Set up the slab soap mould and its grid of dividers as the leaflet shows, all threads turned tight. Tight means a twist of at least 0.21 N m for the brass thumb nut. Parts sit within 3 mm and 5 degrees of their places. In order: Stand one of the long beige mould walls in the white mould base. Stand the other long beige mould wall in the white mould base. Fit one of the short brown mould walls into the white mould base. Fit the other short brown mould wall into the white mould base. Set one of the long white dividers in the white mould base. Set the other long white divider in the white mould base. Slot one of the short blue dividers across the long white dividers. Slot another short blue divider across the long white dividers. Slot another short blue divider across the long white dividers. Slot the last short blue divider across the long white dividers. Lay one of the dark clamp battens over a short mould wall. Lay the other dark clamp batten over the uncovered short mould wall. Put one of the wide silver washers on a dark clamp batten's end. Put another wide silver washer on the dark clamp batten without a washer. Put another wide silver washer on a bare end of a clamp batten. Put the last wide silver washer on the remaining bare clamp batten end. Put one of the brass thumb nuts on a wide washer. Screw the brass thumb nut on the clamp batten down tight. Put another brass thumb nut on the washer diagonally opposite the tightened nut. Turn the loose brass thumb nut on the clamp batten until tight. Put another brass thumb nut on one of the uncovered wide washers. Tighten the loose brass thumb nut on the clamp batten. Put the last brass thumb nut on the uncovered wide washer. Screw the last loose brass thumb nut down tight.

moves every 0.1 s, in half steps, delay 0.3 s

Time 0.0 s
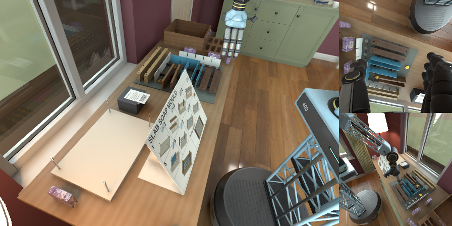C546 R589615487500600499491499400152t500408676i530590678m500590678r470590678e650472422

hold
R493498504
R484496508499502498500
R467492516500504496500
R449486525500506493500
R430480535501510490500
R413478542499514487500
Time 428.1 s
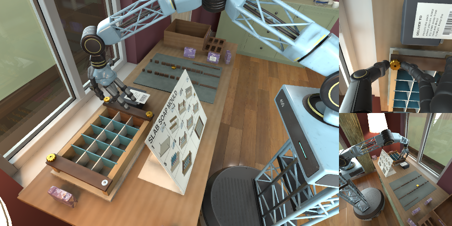C546 R441654418500600500591500458027t500473677i530625657m500523679r470624657e546537429

R501498502500592500500i500492506m500482493r500491507
R503498501500594500500i500492506r500492506
R503498501500594500500t500513496i500492506r500492506
R503496501500594500500i500492505r500492505
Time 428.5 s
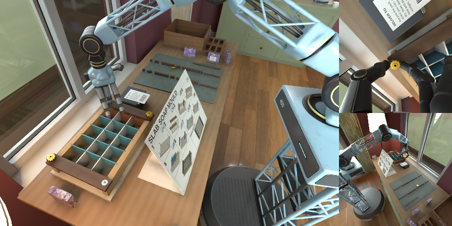C546 R441654418499600500536500407024t500474676i530620661m500522678r470620661e543530419

R503498501499594498500i500492505r500492505
R503498501497594499500i500492505r500492505
R503498498500594500500t500512496i500492505r500492505
R503498498500594500500i500492505r500492505
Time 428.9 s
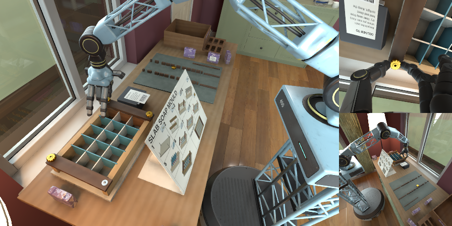C546 R441654418500600500469500405024t500475676i530609668m500522678r470609669e541527412

R502498496500594500500i500492504r500495503
R502498496500596500500e493490471
R501498497499598498500
R501498497497598499500i500498501m500481493
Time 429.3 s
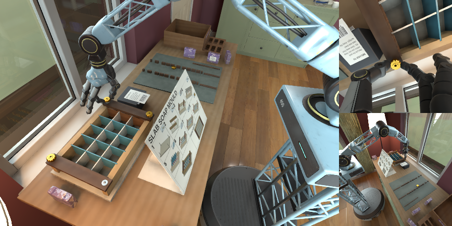C546 R441654419500600500420500440024t500475676i530601673m500523678r470601674e539524407

R501498497498598501500
R501498497500598500500
R499498496500598500500
R499498496500598500500
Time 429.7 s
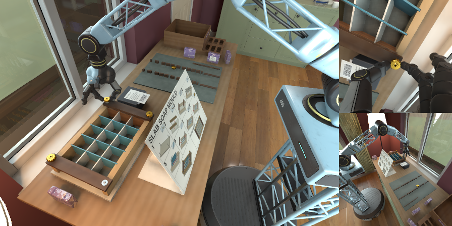C546 R441654419500600500401500515024t500475676i530596676m500523678r470599675e537522399

R499498496498598501500
R498498497498598501500
R499498498499598498500
R498498497499598498500
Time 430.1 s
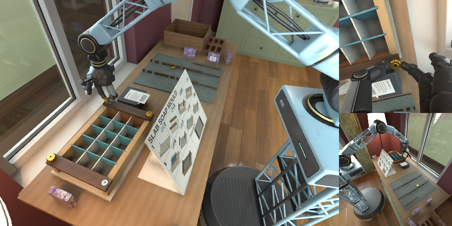C546 R441654419500600500436500577024t500475676i530595676m500523678r470599675e534522391

R498498497500598500500
R499498498500598500500
R499498498500598500500
R499498498500598500500
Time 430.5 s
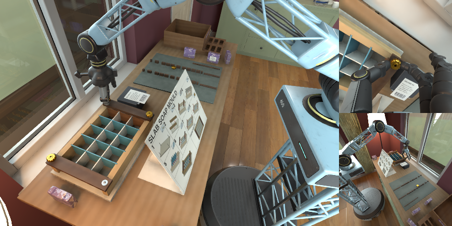C546 R441654418500600500502500600024t500475676i530595676m500523678r470599675e532522383

R499498498498598501500
R499498498498596501500
R500498500500596500500
R500498500500594500500
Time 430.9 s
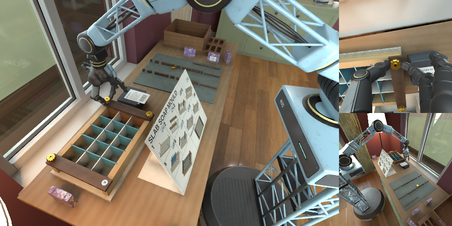C546 R441654418500600500567500574024t500475676i530595676m500523678r470599675e530524375

R500498500500594500500
R500498500500594500500
R500498500500594500500
R500498500500582500500
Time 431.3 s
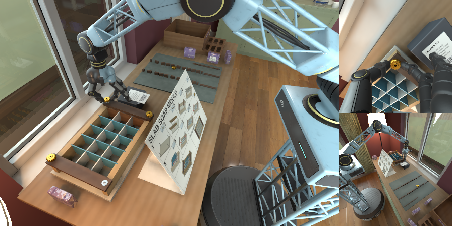C546 R441654418499600500599501514024t500475676i530595676m500523678r470599675e528526368

R501498502500548500500
R501498502500516500500
R501498502500502500500t500511496i500499500m500482493
Rt500510497m500484494
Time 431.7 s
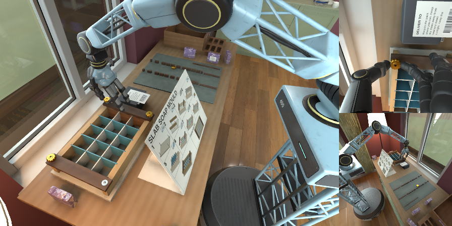C546 R441654418500600500588500453024t500475676i530595676m500523678r470599675e526529362

R503498501500498500500t500506498m500490497
R503498501500494500500t500501500i500501500m500498500
R501498502500482500500t500500499m500501500
R500498500500450500500t500500499
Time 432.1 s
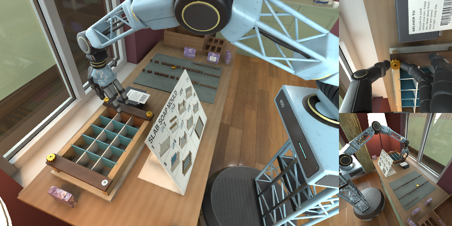C546 R441654418500600500587500451024t500475676i530594676m500523678r470599675e526529363

R500500500500420500500t500500499m500501500
R502500499500406500500t500499500
R502500499500404500500t500496500m500504499
R502500499500406500500t500495500m500505499
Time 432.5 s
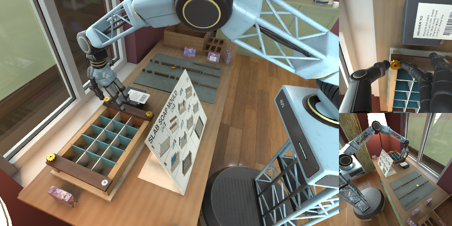C546 R441654418500600500598500482028t500473676i530595676m500524678r470599675e527528366

R500498500501406502500i500502499m500503500r500502499
R500498500501406502500t500498500i500515491r500513492
R500500500500404500500i500518489r500519488
R500500500500402500500t500501500i500519488r500518487
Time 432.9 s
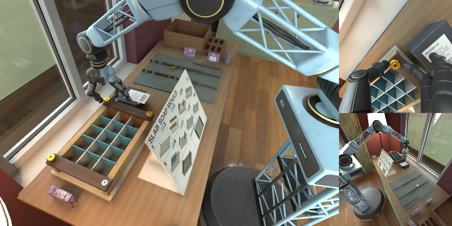C546 R441654418500600500587500549036t500469676i530595676m500528678r470599675e529525372

R498500501500402500500i500516489r500512491
R500498500500402500500i500512491r500508493
R500498500500402500500
R500500500500402500500r500502498
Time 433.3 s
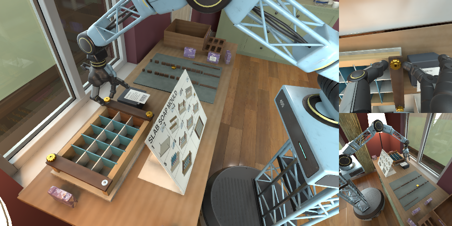C546 R441654418500600500534500594036t500469676i530617663m500528678r470619662e531523379

R502500499500402500500r500505496
R502500499500404500500i500501499
R501500502500404500500i500501499r500503497
R500500500500402500500
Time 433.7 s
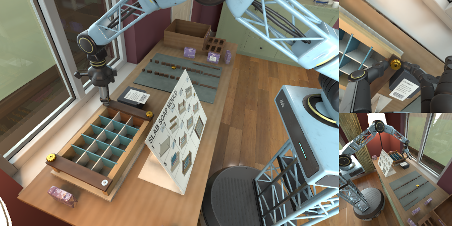C546 R441654418500600500472500596036t500469676i530623658m500528678r470621660e533522385

R500500500500402500500
R500500500500402500500
R503500501500402500500
R501500502500402500500e515504540
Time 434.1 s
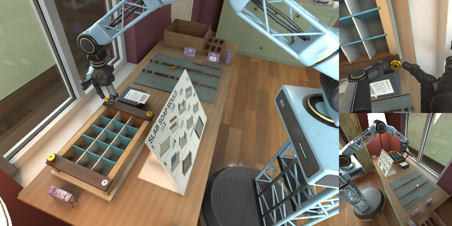C546 R441654418500600500411500546036t500469676i530624657m500528678r470625657e535522394

R500498500501402502500
R500498500501402502500
R500500500500404500500
R501500502502406499500
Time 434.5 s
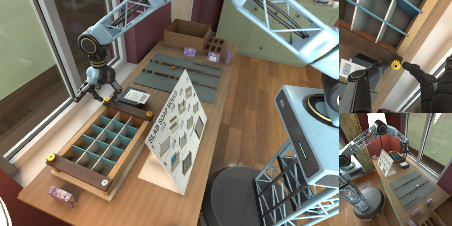C546 R441654418500600500403500476036t500469676i530624657m500528678r470625657e538523402

R498500501502406499500
R499500498500406500500
R500502500500408500500e512518540
R501500502500406500500
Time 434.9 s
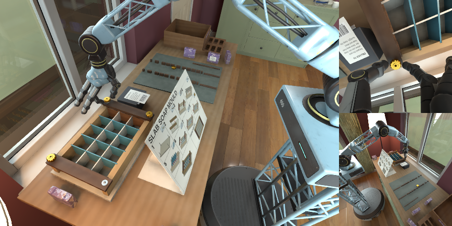C546 R441654418500600500441500419036t500469676i530624657m500528678r470625657e540525409

R501500502500406500500
R500500500500406500500
R499500498500406500500
R500498500503408501500
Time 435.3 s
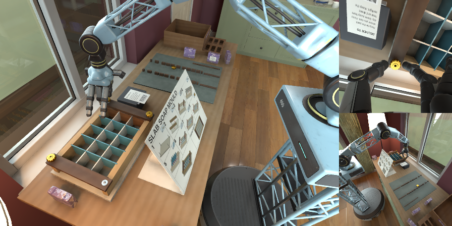C546 R441654418500600500506500400036t500469676i530624657m500528678r470625657e542528417

R502500499503408501500
R502502499500410500500
R500502500500410500500e512532540
R500500500500410500500e519554560
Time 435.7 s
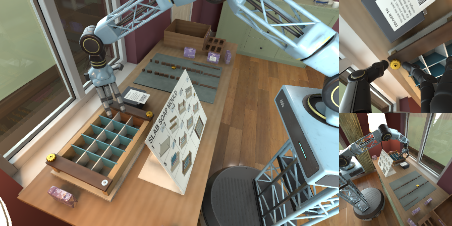C546 R441654418500600500568500426036t500469676i530624657m500528678r470625657e544531422

R501500502500424500500e520562561
R499500503500458500500
hold
hold
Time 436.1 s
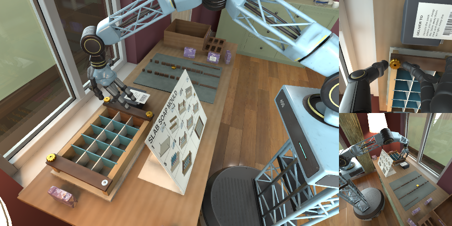C546 R441654418500600500598500480036t500469676i530624657m500528678r470625657e547541432

hold
hold
R500500500500504500500t500501500m500499500
R500500500500512500500t500504500m500495500
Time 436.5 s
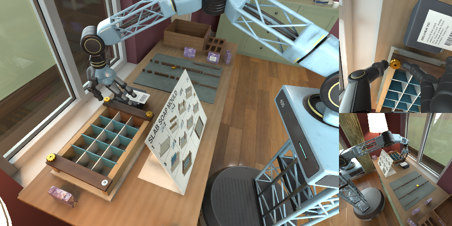C546 R441654418500600500599500486036t500469676i530624657m500528678r470625657e547542433

R500500500500542500500t500505500m500495500e490468471
R502500499500572500500t500505500m500495500e484448451
R501496497500588500500t500505500m500495500
R500498500500590500500t500501500m500498500
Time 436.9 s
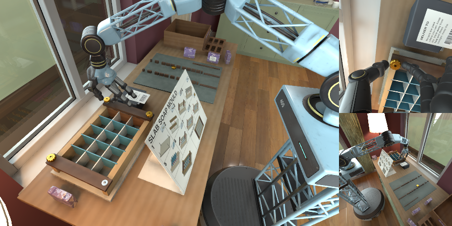C546 R441655418500600500596500473029t500472676i530624657m500525678r470625657e547540431

R501498504500590500500t500506498i500497502m500493497r500497503
R500498500498592501500t500510497i500493506m500486495r500493506
R499500498498594501500t500511496i500492506m500482493r500493506
R500498500500594500500i500492506r500492506
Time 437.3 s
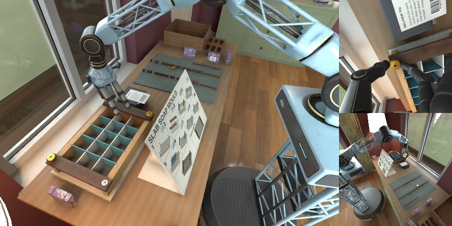C546 R441654418500600500560500420026t500474676i530624658m500523679r470625657e544533423

R500498500500594500500t500512496i500492506m500482493r500492506
R500498500500594500500i500492505r500492506
R500498500498594501500i500492505r500492505
R500498500500594500500i500492505r500492505
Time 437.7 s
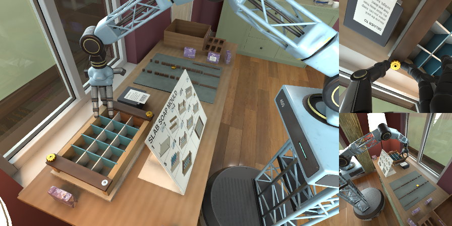C546 R441655418500600500496500400024t500475676i530614665m500522678r470615665e542528417

R500498500499594498500i500493504m500482494r500492505
R500498500500594500500i500493504r500492505
R500498500498596501500i500493504r500493504e492490474
R502498499498596501500
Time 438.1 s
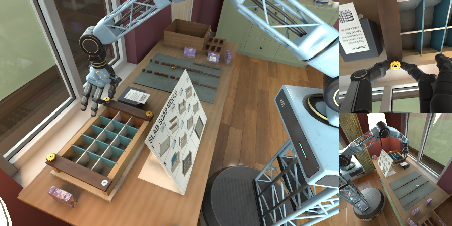C546 R441655418500600500433500426023t500475675i530605671m500522678r470605671e540526410

R500500500500598500500i500494503
R500498500500598500500
R500498500500598500500
R502498499498598501500
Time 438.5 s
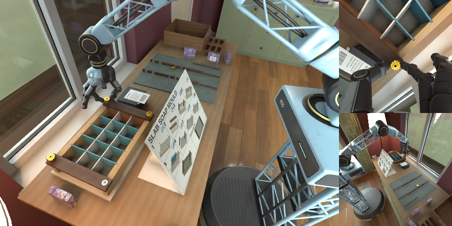C546 R441655418500600500401500487023t500475675i530598675m500522678r470599675e538523403

R502498499500598500500
R502498499499598498500
R500500500499598498500
R502500499498598501500
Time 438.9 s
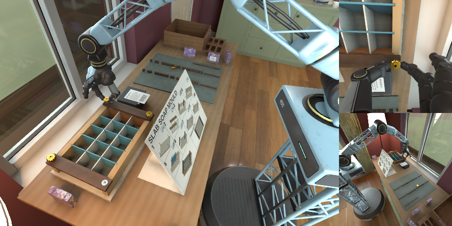C546 R441654418499600500417500555023t500476675i530595676m500522678r470599675e536522395

R502498499500598500500e492498470
R502498499500598500500
R502500499500600500500
R502498499500600500500
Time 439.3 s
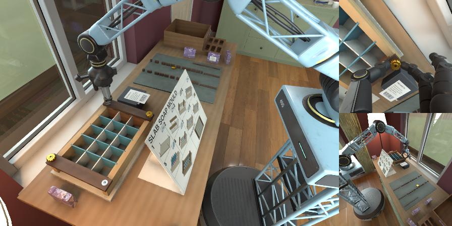C546 R441654418500600500473500596023t500476675i530595676m500523678r470599675e533522388

R501500497497598499500
R502500499497598499500
R502498499500598500500
R501500497500596500500
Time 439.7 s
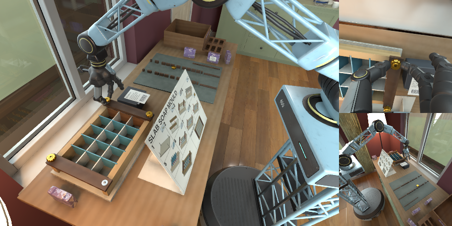C546 R441655418500600500544500590023t500476675i530595676m500523678r470599675e531523380

R501500497500594500500
R501500497500594500500
R501500497500594500500
R501500497498590501500
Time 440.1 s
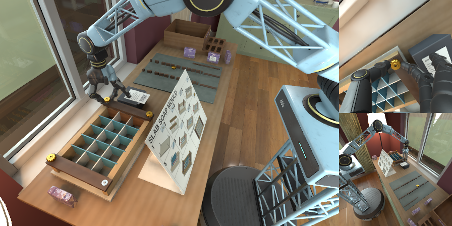C546 R441654418499600500592501540023t500476676i530595676m500522678r470599675e529525373

R501500497497586499500
R501500497499582498500
R501500497500558500500e490516471
hold
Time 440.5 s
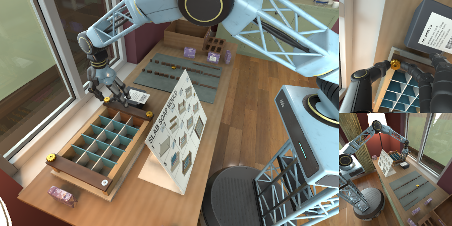C546 R441654419499600500597500475023t500475676i530595676m500522678r470599675e527527366

R501500497500504500500
hold
Rt500510497m500483494r500499500
R501500497500494500500t500504499m500492498
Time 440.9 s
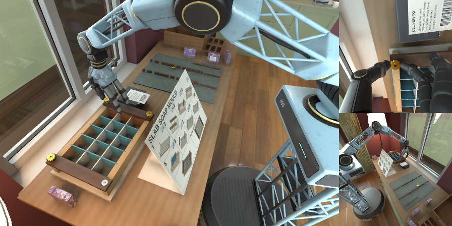C546 R441654419500600500587500451023t500475676i530595676m500522678r470599675e526529363

R501500497500490500500t500499500m500500501r500501500
R501500497500464500500m500501500r500501500
R499500498500430500500
R501500502500410500500t500500499m500501499
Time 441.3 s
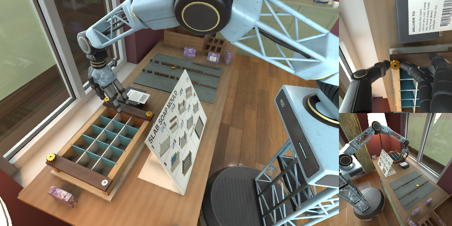C546 R441654418500600500588500453025t500474676i530595676m500523679r470598675e526529363

R501500502501404502500t500499500m500502500
R501500502501404502500t500495500i500505498m500505499r500504497
R500500500500406500500i500517491r500514491
R500498500500406500500i500520489m500503500r500516490
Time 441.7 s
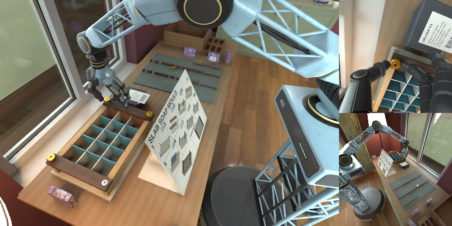C546 R441655418500600500600500509028t500473676i530595676m500525679r470599675e528527368

R500498500500406500500t500499500i500518488r500517488
R500500500500404500500i500513490r500513490
R500500500500402500500i500509492r500509493
R500500500500402500500i500506495r500506496
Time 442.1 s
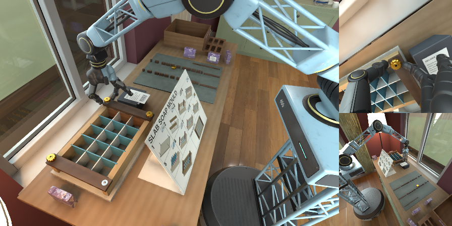C546 R441654418500600500577500564037t500469676i530612667m500529678r470612667e529525373

R501498502501402502500
R500498500501402502500
R502500499500402500500i500501499
R502500499500402500500r500501499
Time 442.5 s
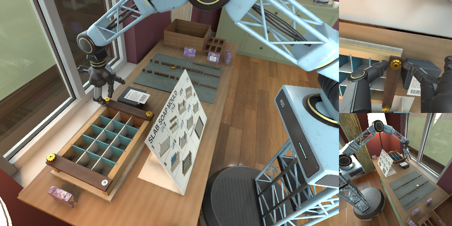C546 R441655418500600500507500600037t500469676i530624658m500529678r470624657e532523382

R501500502500402500500
R501498502502402499500
R500500500502402499500r500502498
R499500498500402500500
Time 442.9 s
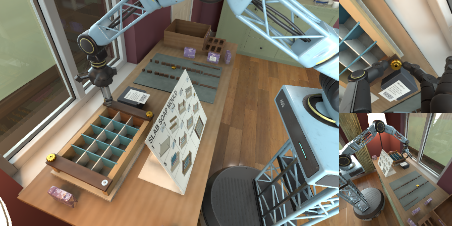C546 R441654418500600500440500580037t500469676i530625657m500529678r470623658e534522390

R501500502500404500500
R501500502500404500500e513506544
R500500500500402500500
R500500500500402500500
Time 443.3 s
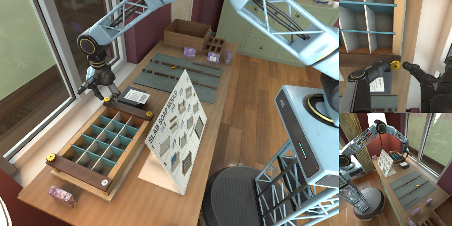C546 R441654418500600500402500521037t500469676i530625657m500529678r470623659e536522397

R500500500500402500500
R500500500500404500500
R500500500500406500500
R501500502500408500500
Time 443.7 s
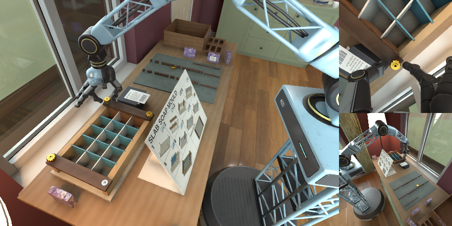C546 R441654418500600500413500451037t500469676i530625657m500529678r470623659e539524405

R500500500502406499500
R500500500501406502500
R500500500500406500500
R503500501500406500500
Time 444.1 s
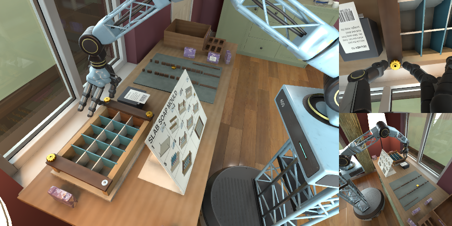C546 R441654418500600500464500407037t500469676i530625657m500529678r470623659e540526412

R500500500502406499500e511522534
R500500500501408502500
R500500500500408500500
R500500500500408500500
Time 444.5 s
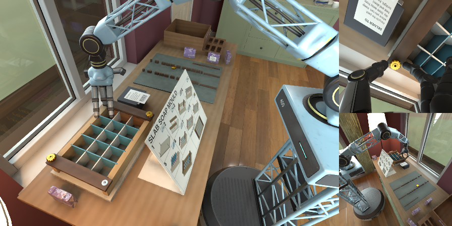C546 R441655418500600500523500403037t500469676i530625657m500529678r470623659e542529417

R499500498500410500500
R500500500500410500500e515538543
R503502501500412500500e522562565
R499502503500440500500e516552549
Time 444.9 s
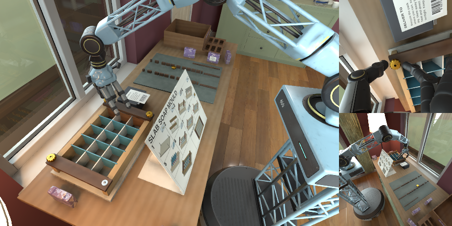C546 R441654418500600500584500445037t500469676i530625657m500529678r470623659e544534424

R499500503501476502500
hold
hold
hold
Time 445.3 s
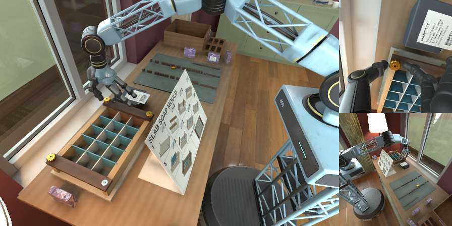C546 R441654418500600500599500486037t500469676i530625657m500529678r470623659e547542433

hold
R501498497500504500500t500503500m500496500r500502498
R502500499500512500500t500505500m500494500
R500500500499542498500t500505500m500494500e488474472
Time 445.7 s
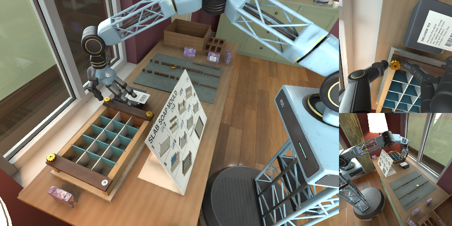C546 R441655418499600500599501486037t500469676i530625657m500529678r470623659e548542433

R499500498499572498500t500505500m500494500e480454449
R498496497500588500500t500500499m500494500
R500498500500590500500t500502499i500499501m500495498r500502498
R502498503500590500500t500507498i500494505m500489496r500499501
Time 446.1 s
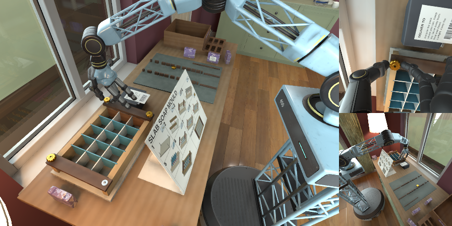C546 R441655418500600499591500458027t500473676i530625657m500524679r470622659e545537428

R498498501500592500500t500512496i500493506m500483493r500495504
R500498500500594500500i500492506m500482493r500492506
R500498500498594501500t500512496i500492506m500482493r500491507
R500498500498594501500i500492506r500492506
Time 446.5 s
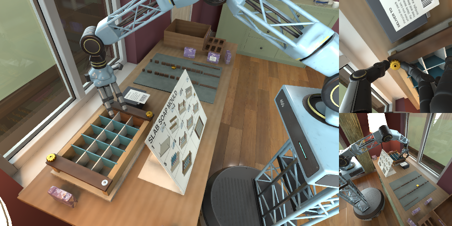C546 R441655418500600500546500411025t500474675i530620660m500522678r470620661e544532422

R500498500500594500500t500511497i500492505r500492505
R500498500500594500500i500492505m500482493r500496503
R500498500500594500500i500492505r500496502
R500498500500594500500i500492505r500496502e489490473
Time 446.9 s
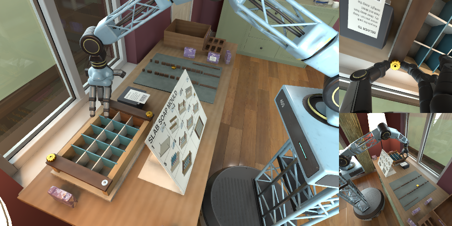C546 R441655418500600499478499402024t500475675i530611667m500522678r470609669e542528415

R500498500500594500500i500492505r500498501
R500498500498594501500i500492504r500496502
R500498500498596501500r500495502
R500498500499598498500
